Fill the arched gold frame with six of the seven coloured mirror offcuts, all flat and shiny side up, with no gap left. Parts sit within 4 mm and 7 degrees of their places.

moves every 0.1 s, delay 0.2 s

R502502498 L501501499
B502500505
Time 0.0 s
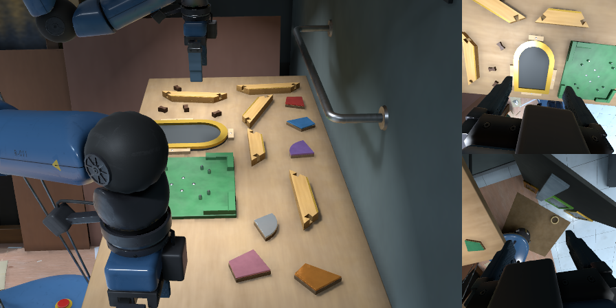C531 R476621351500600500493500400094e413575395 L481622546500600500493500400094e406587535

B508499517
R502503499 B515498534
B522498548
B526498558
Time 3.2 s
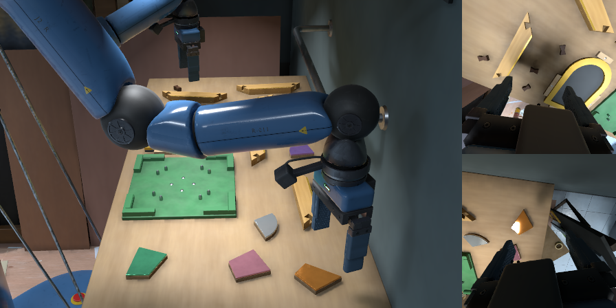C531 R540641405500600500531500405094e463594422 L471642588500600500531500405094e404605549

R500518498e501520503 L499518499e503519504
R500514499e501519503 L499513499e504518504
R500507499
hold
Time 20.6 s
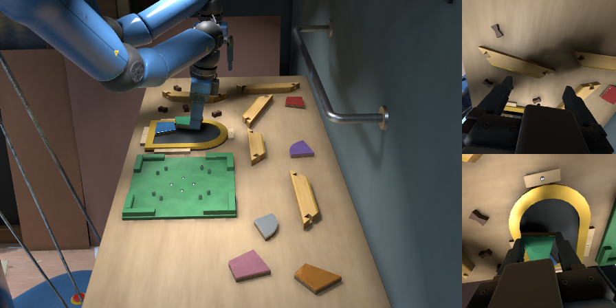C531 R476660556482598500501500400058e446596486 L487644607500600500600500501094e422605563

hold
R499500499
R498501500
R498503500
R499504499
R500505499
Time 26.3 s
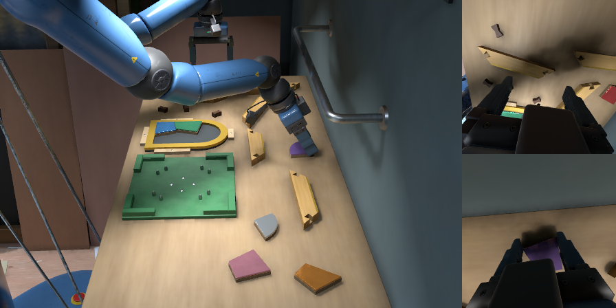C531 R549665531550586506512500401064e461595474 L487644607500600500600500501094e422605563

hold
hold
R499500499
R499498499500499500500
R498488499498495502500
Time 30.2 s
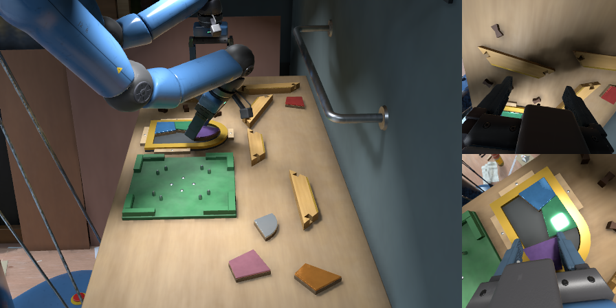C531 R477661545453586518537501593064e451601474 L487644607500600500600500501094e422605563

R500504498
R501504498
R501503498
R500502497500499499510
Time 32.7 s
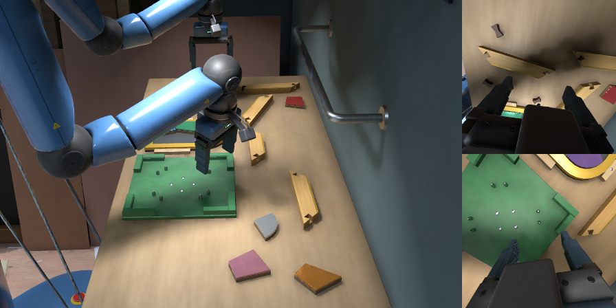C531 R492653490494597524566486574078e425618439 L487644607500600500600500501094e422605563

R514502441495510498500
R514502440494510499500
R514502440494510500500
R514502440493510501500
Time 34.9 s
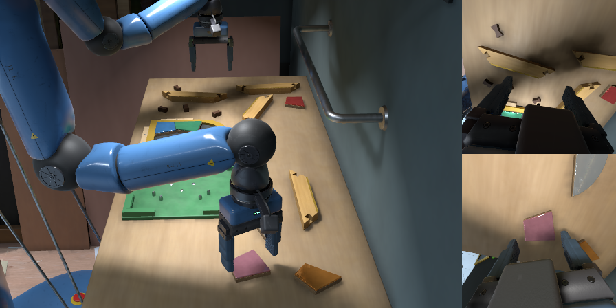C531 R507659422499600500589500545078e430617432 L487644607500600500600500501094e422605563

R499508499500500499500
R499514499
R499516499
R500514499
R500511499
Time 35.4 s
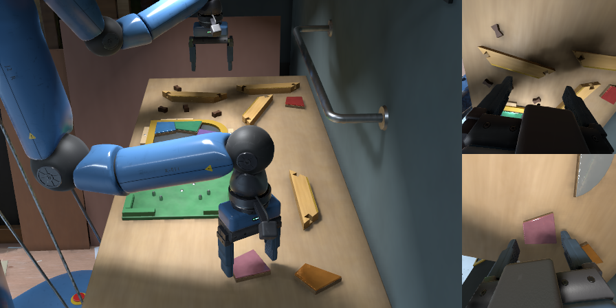C531 R507664422500600500589500545078e428617432 L487644607500600500600500501094e422605563

R500507499
hold
hold
R500501499500500500480
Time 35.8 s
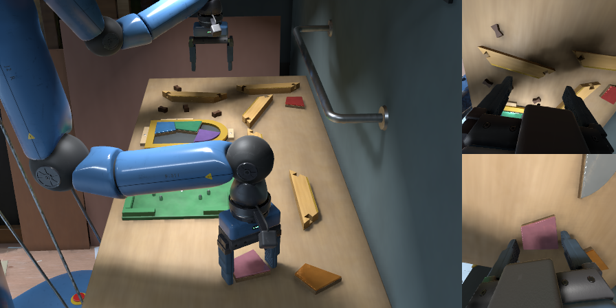C531 R507667422500600500589500545078e428617432 L487644607500600500600500501094e422605563

hold
hold
hold
hold
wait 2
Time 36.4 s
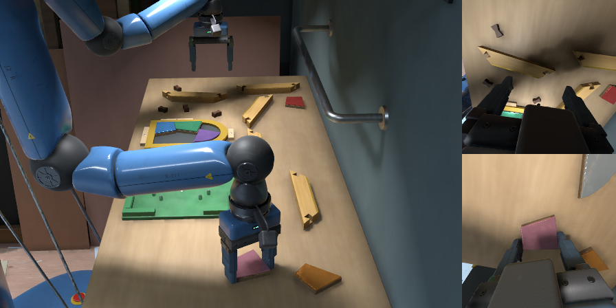C531 R507667422500600500589500545064e428617432 L487644607500600500600500501094e422605563

hold
R500489499501501499492
R499475501
R495468509501502499500
R491466520502503498500
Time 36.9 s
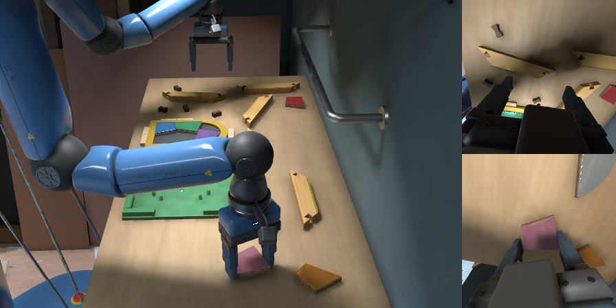C531 R507661423501600501590499545064e428617432 L487644607500600500600500501094e422605563

R485476535503503497500
R480489547503503497500
R478497551503503498500
R477500552503503498500
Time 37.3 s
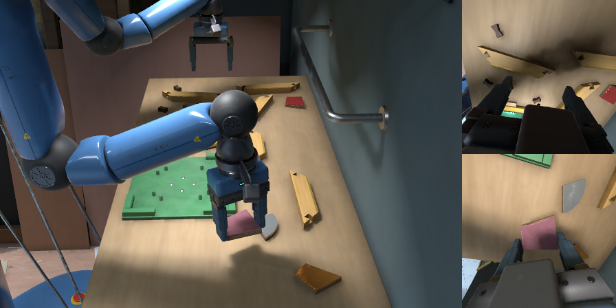C531 R501650438506600503591494540064e422618434 L487644607500600500600500501094e422605563

R477501552503503498500
R477502552502503498500
R477502552502504499500
R476502552502504500500
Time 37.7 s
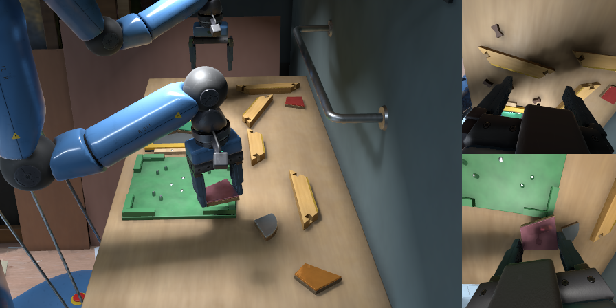C531 R492650461509599505593490536064e414618434 L487644607500600500600500501094e422605563

R476502552502503500500
R477502552502503500500
R477502552501503501500
R477502552500503502500
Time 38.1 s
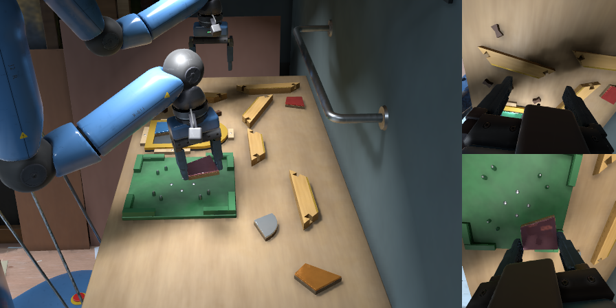C531 R482650485510599506595488530064e415618434 L487644607500600500600500501094e422605563

R476501552500503502500
R476501552500504503500
R476501553499504503500
R475502553499503503500
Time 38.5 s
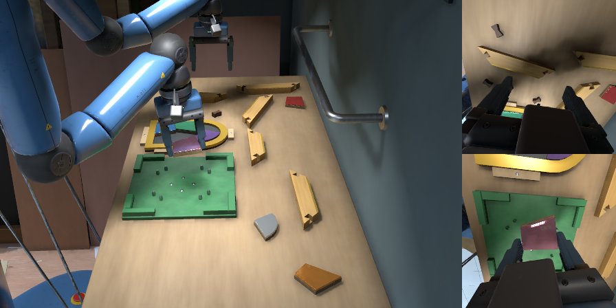C531 R473650505508600505596491526064e420618440 L487644607500600500600500501094e422605563

R475504552499503504500
R477508549499503504500
R481516539499503503500
R487522527499503502500
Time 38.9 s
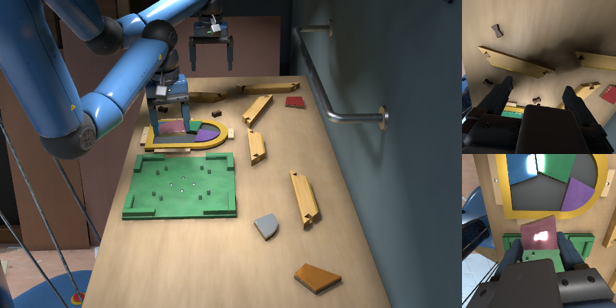C531 R462652531503600501598497521064e427614458 L487644607500600500600500501094e422605563

R492522515500502502500
R496518507
R499511502
R500503500500500500500
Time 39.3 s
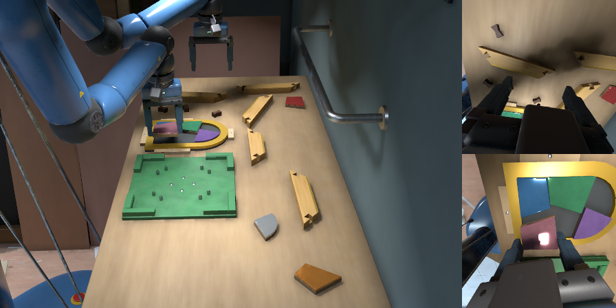C531 R458660539500600500598500518064e427612464 L487644607500600500600500501094e422605563

R500500499
hold
R499501499
hold
R499502500499499500500
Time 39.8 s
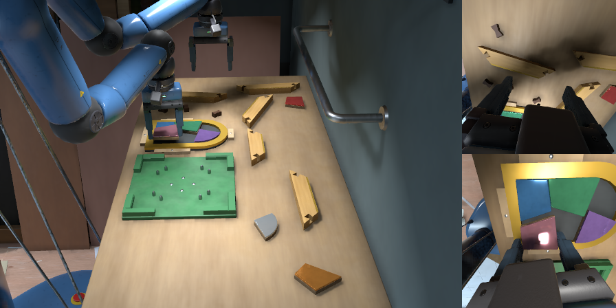C531 R458661540500600500598500518064e428612464 L487644607500600500600500501094e422605563

R499504500
R499505499500500500500
R500505500
R501503501
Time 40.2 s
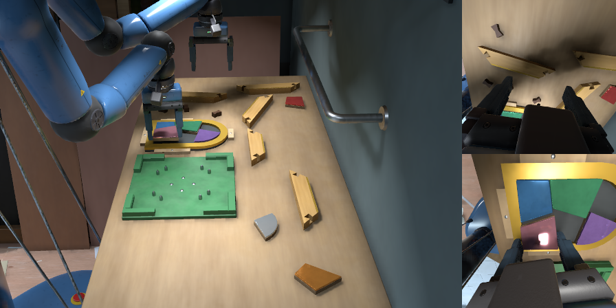C531 R458663540500600499598500518064e428612465 L487644607500600500600500501094e422605563

R501503500
R500504499
R499504498
R498504498
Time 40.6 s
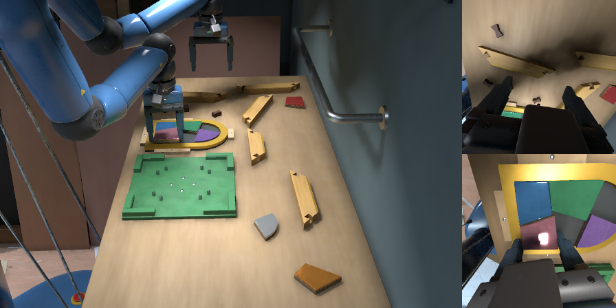C531 R458664540500600499598500518064e428612465 L487644607500600500600500501094e422605563

R498503497
R498502497500500500510
hold
hold
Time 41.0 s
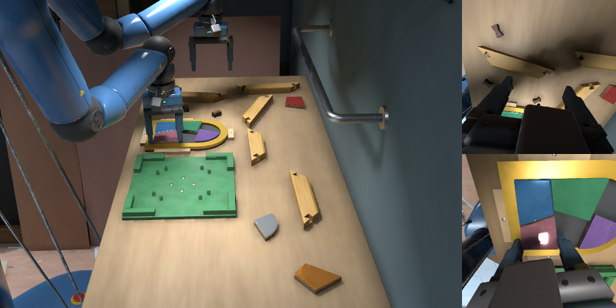C531 R458665540500600499598500518064e428612465 L487644607500600500600500501094e422605563

hold
hold
hold
R500489498500501499500
R502476496501503499500
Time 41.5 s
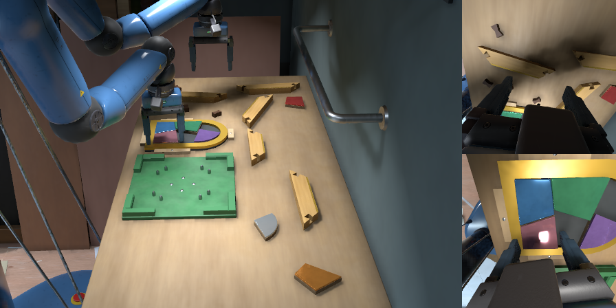C531 R458665540500600499598500518074e428612465 L487644607500600500600500501094e422605563

R509470487502506498500
R517472474502509497503
R524483462502511497500
R530493454502512497500
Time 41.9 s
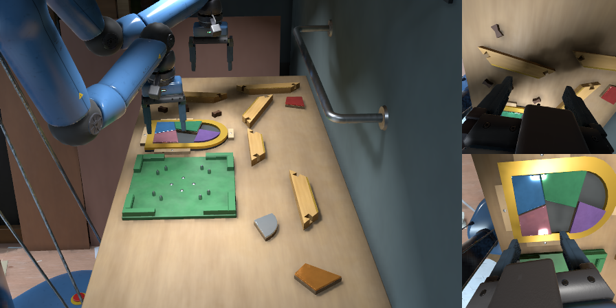C531 R462653534503600501600497509074e427614461 L486644607500600500600500501094e422605563

R532499451502513498500
R532501452502513498500
R532502452502513497500
R532501451502513498500
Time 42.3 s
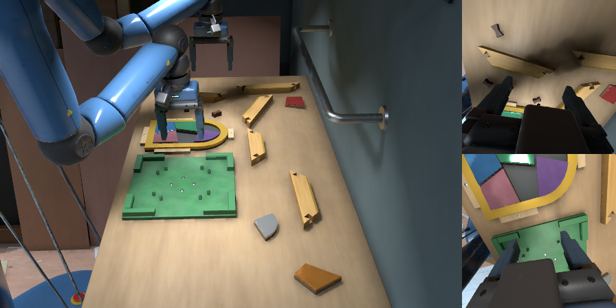C531 R475651514507600504599494490077e425617448 L487644607500600500600500501094e422605563

R532501451502513499500
R533501451502513499500
R533502451501513499500
R532502451501513499500
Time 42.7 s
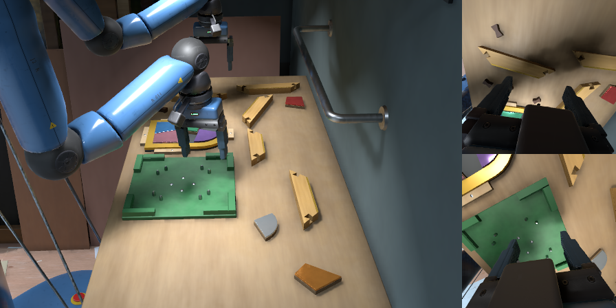C531 R489651492509599506595493470077e423618440 L487644607500600500600500501094e422605563

R531501451501513500500
R532501451501513501500
R532502451500513501500
R532502450500513502500
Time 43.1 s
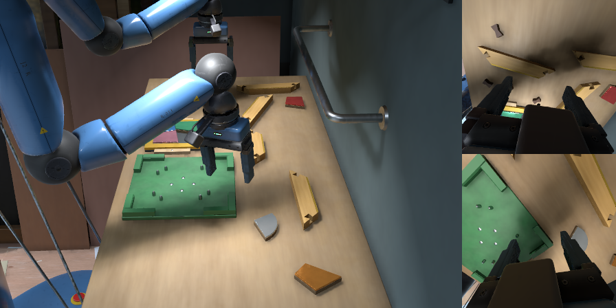C531 R503651471510599506587495452077e425618438 L487644607500600500600500501094e422605563

R532501450499513502500
R532501450499513502500
R532501450499513503500
R532501450499513503500
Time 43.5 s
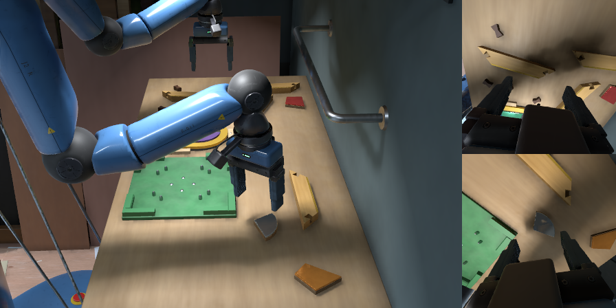C531 R516651449507600505576497435077e435616436 L487644607500600500600500501094e421605563

R532502451498513503500
R530505452498513503500
R525510459498511503500
R520514469498508502500
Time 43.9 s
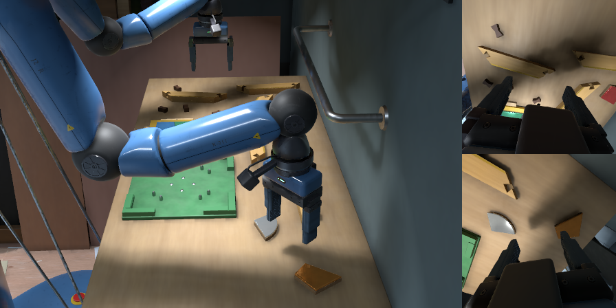C531 R529652428503600502562500421077e450611431 L487644607500600500600500501094e421605563

R513516481499505501500
R506515490499503500500
R502510495499502500500
hold
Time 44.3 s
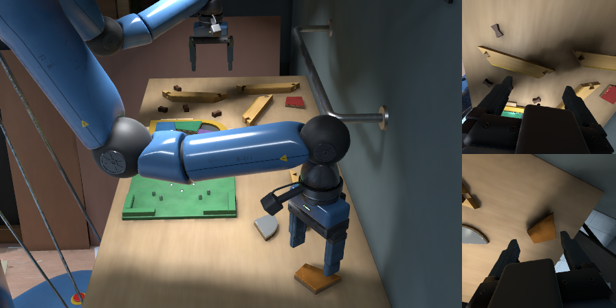C531 R535657419500600501555501416077e456608428 L487644607500600500600500501094e422605563

hold
R500501499
hold
R500503500
R499505500500500499500
R499510500
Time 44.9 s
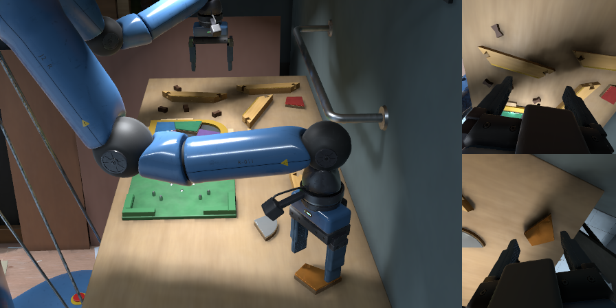C531 R535659418500600500554500416077e456608428 L487644607500600500600500501094e422605563

R500514499
R500514499
R500512499
R500508499
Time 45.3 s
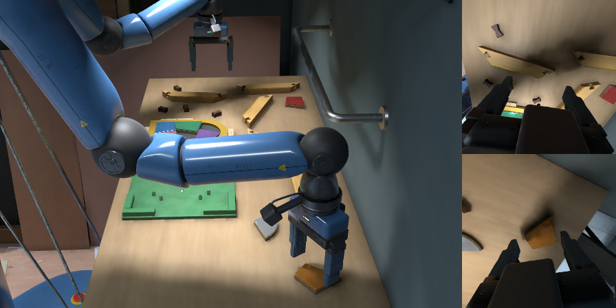C531 R535663418500600500554500416077e456609428 L487644607500600500600500501094e422605563

R500505499
hold
hold
R500501499500500500480
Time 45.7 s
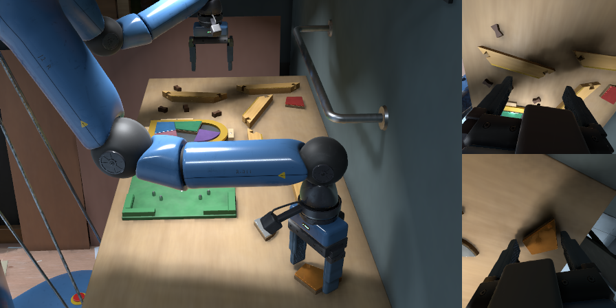C531 R535666418500600500554500416077e456609428 L487644607500600500600500501094e422605563

hold
hold
hold
hold
R500501499501500500492
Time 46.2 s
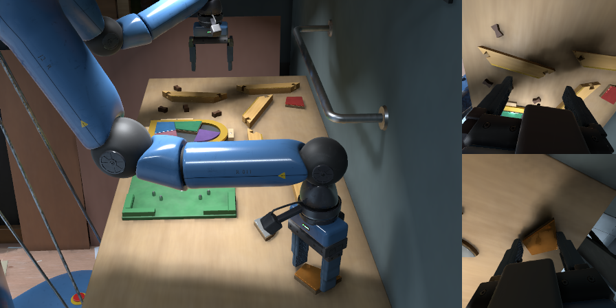C531 R535666418500600500554499416062e456609428 L487644607500600500600500501094e422605563

hold
hold
R499489500500497500500
R497476503500493500500
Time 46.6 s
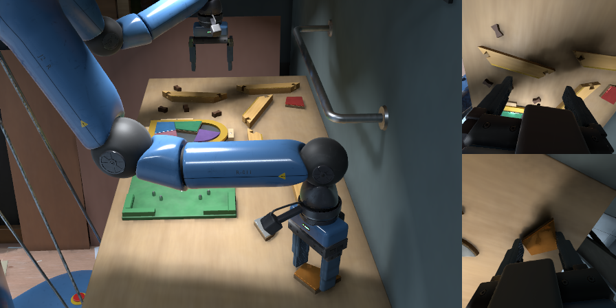C531 R535666418500600500554500416061e456608428 L487644607500600500600500501094e422605563

R491472515500487500500
R483475530500480500500
R476485542500476500500
R473495549500474500500
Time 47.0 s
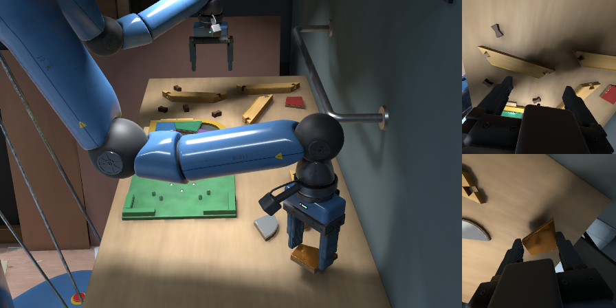C531 R531655426501600500570500428061e452610431 L487644607500600500600500501094e422605563

R471500552500473501500
R471502553500473501500
R471502553501473501500
R471502552501473500500
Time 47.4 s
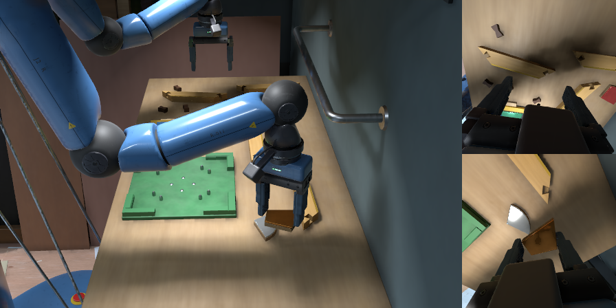C531 R519653449500600499592499462061e442614438 L487644607500600500600500501094e422605563

R471502552501472500500
R471501553501472501500
R471501553501473501500
R471502553501473500500
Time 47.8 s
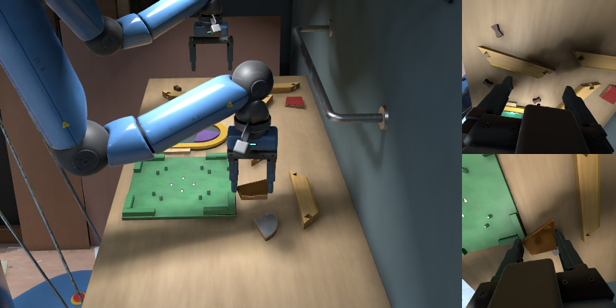C531 R507653473500600500600500503061e435616442 L487644607500600500600500501094e422605563

R471502553501473500500
R471501553501473501500
R471501553501473501500
R471501553501472500500
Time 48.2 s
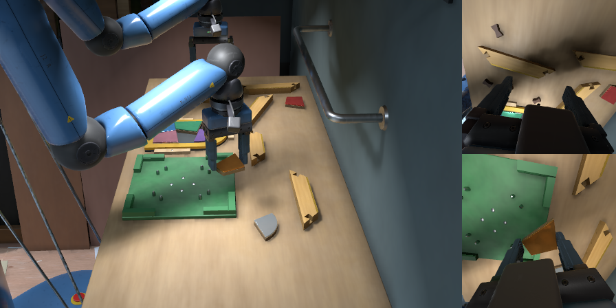C531 R495653497500600500590500543061e433615448 L487644607500600500600500501094e422605563

R471501553500472500500
R471501554501473500500
R471502554501473501500
R472503551501474501500
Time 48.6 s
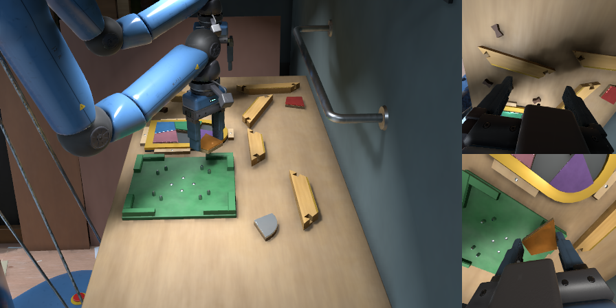C531 R483653521500600500564500577061e434613458 L487644607500600500600500501094e422605563

R476507544501477500500
R481513534501482500500
R488515521501488500500
R494515510501493500500
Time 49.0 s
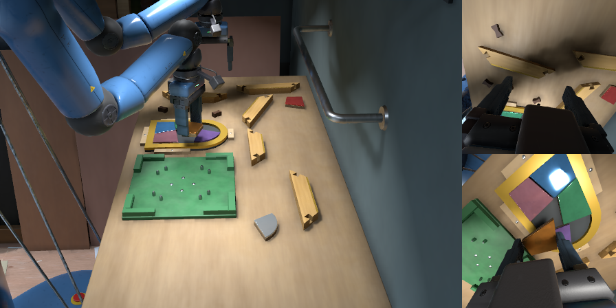C531 R472656540500600499534501594061e434609469 L487644607500600500600500501094e422605563

R498509504
R500503500
hold
hold
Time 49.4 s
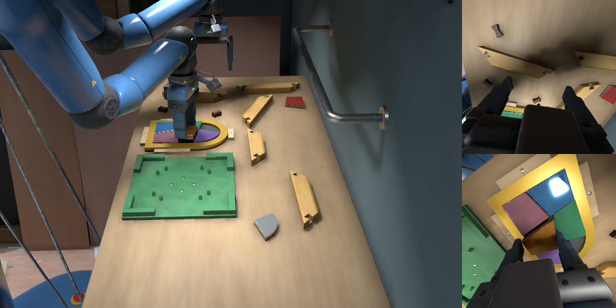C531 R471660544500600500528500596061e434608471 L487644607500600500600500501094e422605563

hold
hold
R499500499
R499499499
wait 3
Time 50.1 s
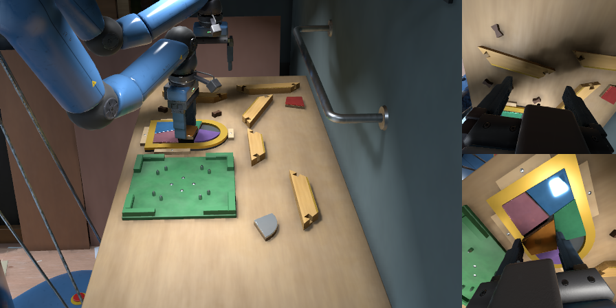C531 R471660544500600500528500596061e434609471 L487644607500600500600500501094e422605563

R499501499
R499502499
R499503499
R499504499
R499505500
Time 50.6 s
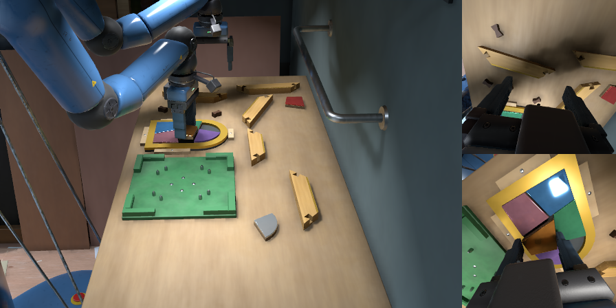C531 R471661544500600500528500596061e434609471 L487644607500600500600500501094e422605563

R498504500
R498503500
R499503499
R500503499
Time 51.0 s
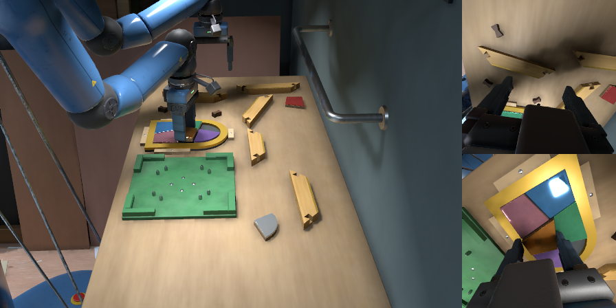C531 R470662544500600500528500596061e434608471 L487644607500600500600500501094e422605563

R501503497
R501502497500500500510
hold
hold
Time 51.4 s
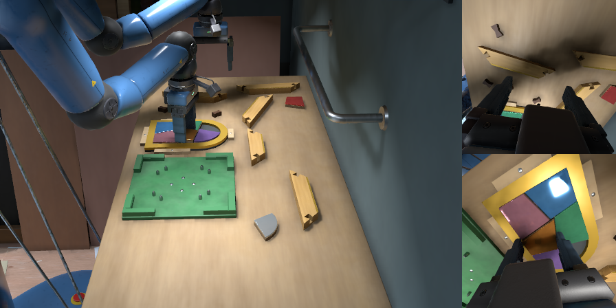C531 R471664544500600500528500596061e434609471 L487644607500600500600500501094e422605563

hold
R499501499
hold
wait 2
R501488496500502500500
